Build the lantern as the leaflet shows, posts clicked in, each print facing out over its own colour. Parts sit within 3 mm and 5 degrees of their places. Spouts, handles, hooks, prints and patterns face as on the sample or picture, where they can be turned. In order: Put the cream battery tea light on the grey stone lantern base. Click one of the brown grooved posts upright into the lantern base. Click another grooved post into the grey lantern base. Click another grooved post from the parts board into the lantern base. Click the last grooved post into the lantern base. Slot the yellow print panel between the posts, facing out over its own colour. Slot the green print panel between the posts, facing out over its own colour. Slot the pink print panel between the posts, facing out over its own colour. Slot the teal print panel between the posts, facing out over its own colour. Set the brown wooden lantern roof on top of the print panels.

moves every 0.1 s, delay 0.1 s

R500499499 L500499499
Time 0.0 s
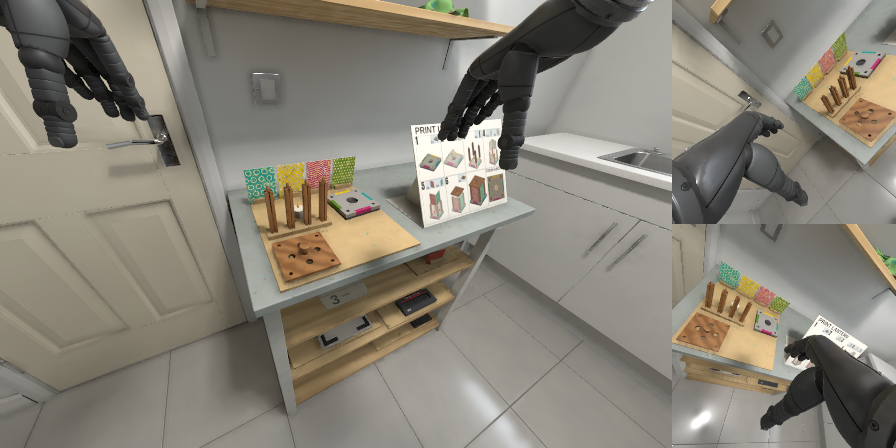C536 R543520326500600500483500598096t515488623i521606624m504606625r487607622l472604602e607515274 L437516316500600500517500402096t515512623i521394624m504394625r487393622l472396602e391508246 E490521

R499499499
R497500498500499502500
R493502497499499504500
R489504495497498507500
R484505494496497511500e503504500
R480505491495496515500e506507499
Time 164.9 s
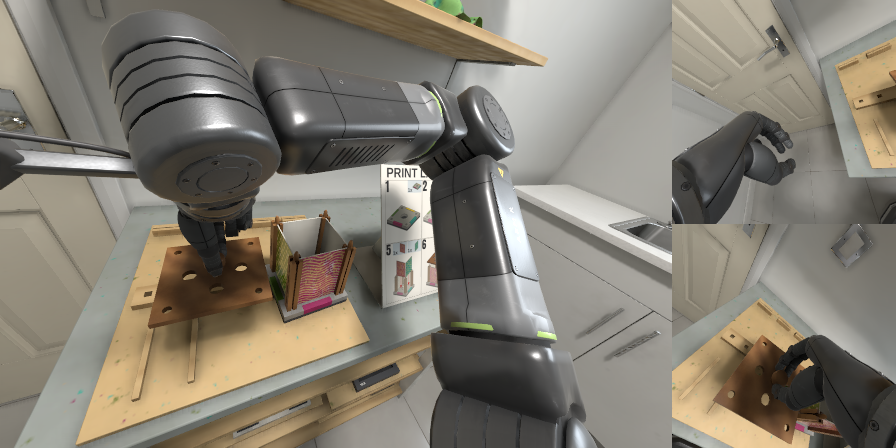C534 R469558309503600500456501590017t515530624i524562625m506561625r490542556l478542551e543512329 L416543258500600500571500430014t515468624i524439625m506438625r490460566l479461559e397514173 E454524

R538471532501497500500e550515503
R542480533501496501500e551525504
R544487534501496501500e552530503
R544492533501496502500
R538496529501497502500
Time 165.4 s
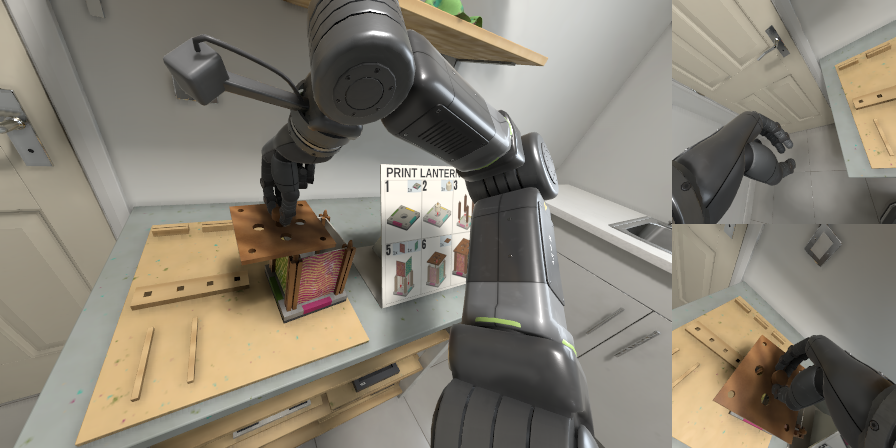C534 R488547325501600501450500587017t515530624i524562625m506561625r490542556l478542551e568521330 L416543258500600500571500430014t515468624i524439625m506438625r490460566l479461559e397514173 E454524

R530502522500497501500
R518507513t500518494r500501499
R509512506
R503511501501500500500
hold
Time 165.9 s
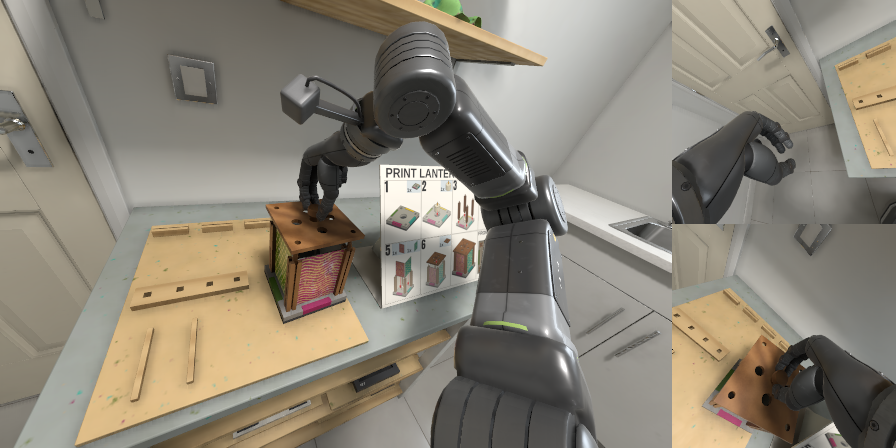C534 R499550333500600501447499585017t515530624i524562625m506561625r490543556l478542551e581534330 L416543259500600500571500430014t515468624i524439625m506438625r490460566l479461559e397514173 E454524

R500500498
hold
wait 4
R499498498
hold
hold
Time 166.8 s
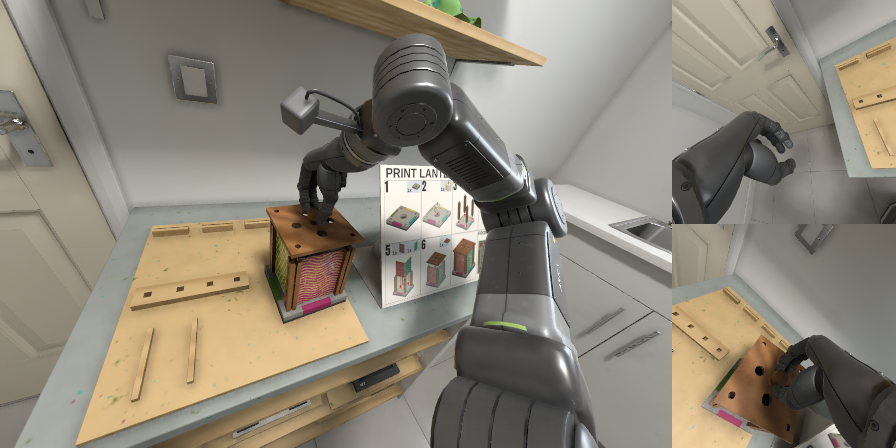C534 R499551333499600502447498585017t515530624i524562625m506561625r490543556l478542551e582535330 L416543258500600500571500430014t515468624i524439625m506438625r490460566l479461559e397514173 E454524

hold
R501501499500501500500
R501503498500502499500
R501506498m500489495
R500508498
R500509499
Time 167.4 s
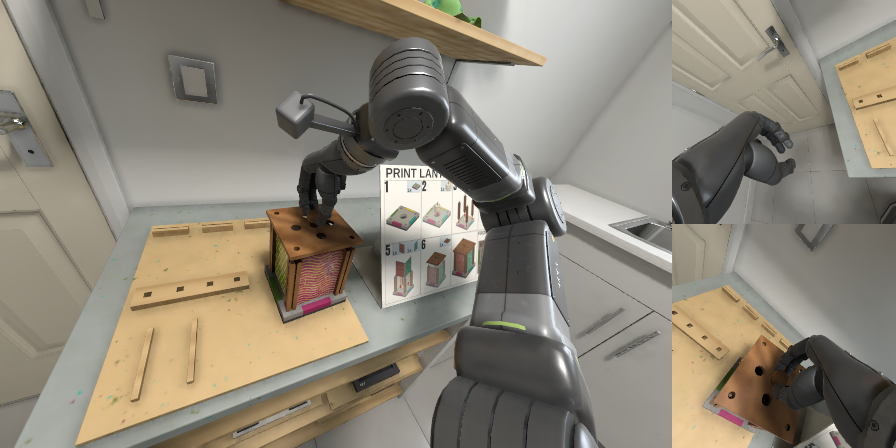C534 R499552333500600502449499586017t515530624i524562625m506561625r490543556l478542551e582535330 L416543258500600500571500430014t515468624i524439625m506438625r490460566l479461559e397514173 E454524

R500508499
R500505499
hold
hold
Rt500509498i499496499m500494498
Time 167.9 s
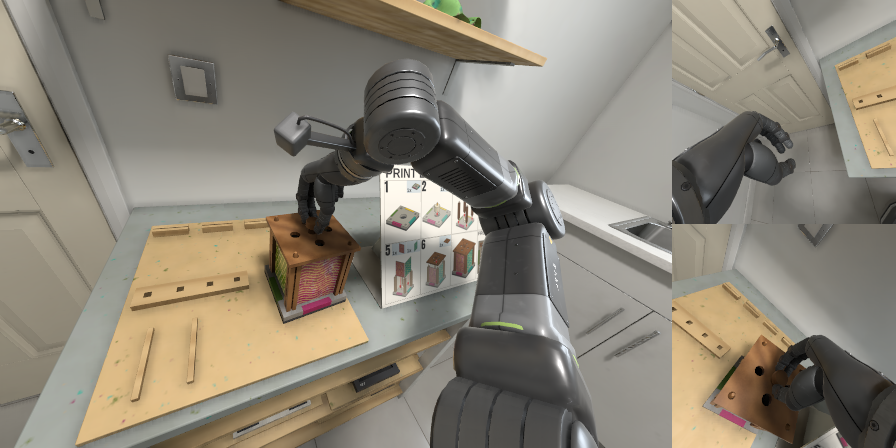C534 R498556333500600502449499586017t515530624i524562625m507561625r490543556l478542551e582536330 L416543259500600500571500430014t515468624i524439625m506438625r490460566l479461559e397514173 E454524

R500499499500501500500t500499500i500499500m500499500
Ri500501500m500501500
Rt500499500i500502500m500502500
Rt500499500i500503500m500503500
R501498499t500498500i500503500m500503500
R501491499t500496500i500504500m500506500r500499504l500498503
R501482499t500497500i500504500r500499503l500499503
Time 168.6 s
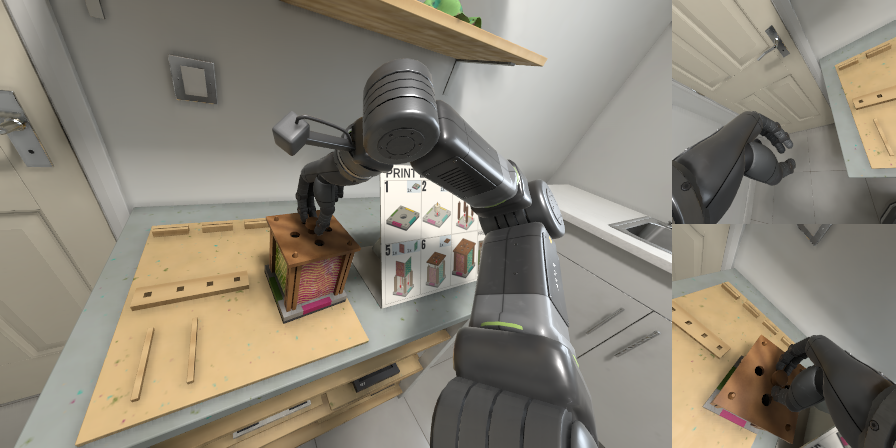C534 R499556333500600501450499586024t515526624i524566625m507565625r490543556l478542551e582536330 L416543259500600500571500430014t515468624i524439625m506438625r490460566l479461559e397514173 E454524

R503476497r500498506l501498506
R506475495r500499504l501500504e501489496
R517480490l500500503e508497495
R528485486r500500502l500500502e513507495
R539489481r500500502e518516495
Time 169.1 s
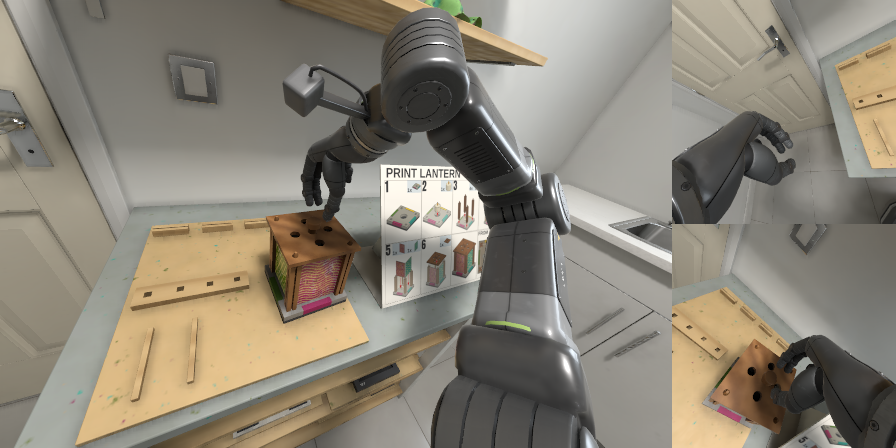C534 R500547332500600502450499586031t515524624i524569625m507570625r490541562l478540557e582533329 L416543258500600500571500430014t515468624i524439625m506438625r490460566l479461559e397514173 E454524

R544489478r500500502e520518494
R538491481r500500502l501500501e516514494
R527494486e511509495
R513496492l500499501e508504497
R505498496r500500501l500499501
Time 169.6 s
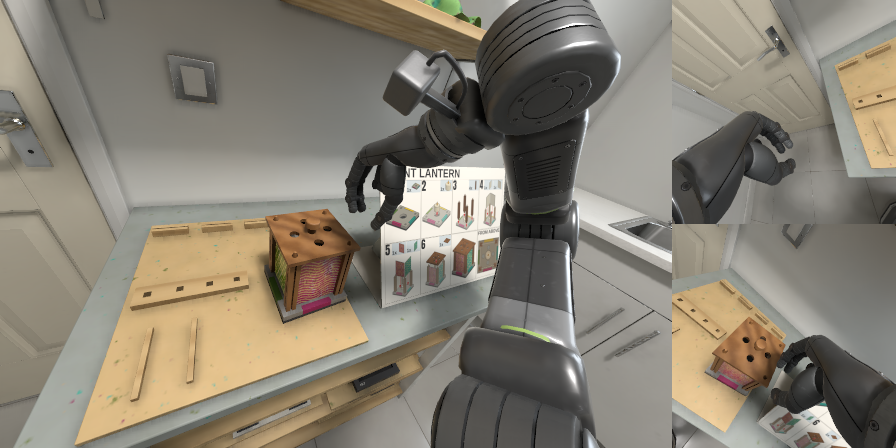C534 R518542323500600502450498587031t515524624i524570625m507570625r490541565l479540559e590540326 L416543259500600500571500430014t515468624i524439625m506438625r490460566l479461559e396514173 E454524

hold
hold
hold
hold
hold
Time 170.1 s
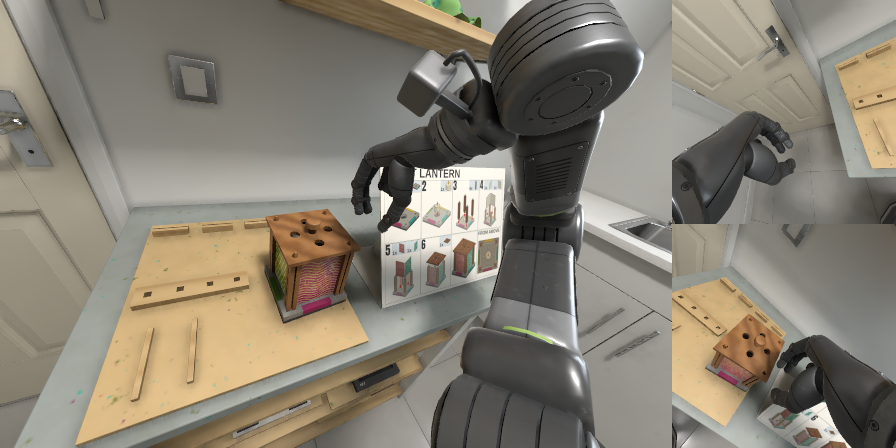C534 R520542323500600502450499586031t515524624i524570625m507570625r490540566l478539560e591540326 L416543259500600500571500430014t515468624i524439625m506438625r490460566l479461559e397514173 E454524

hold
hold
hold
hold
hold
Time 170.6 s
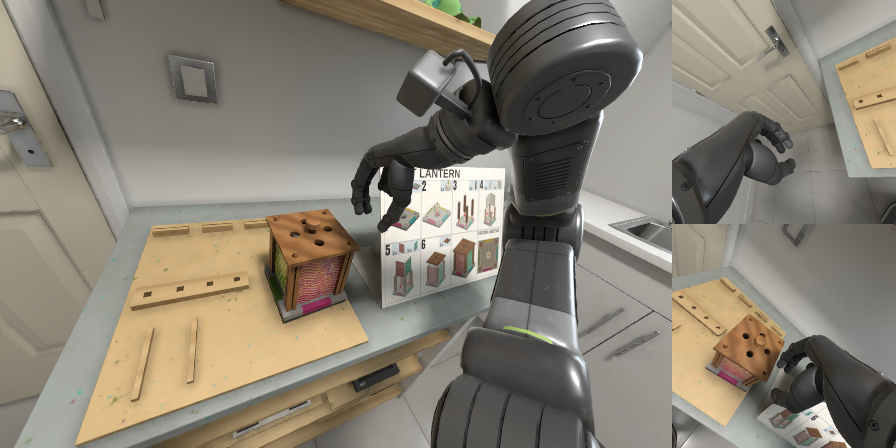C534 R520542323500600501450499586031t515524624i524570625m507570625r490540566l478539560e591540326 L416543259500600500571500430014t515468624i524439625m506438625r490460566l479461559e397514173 E454524

done
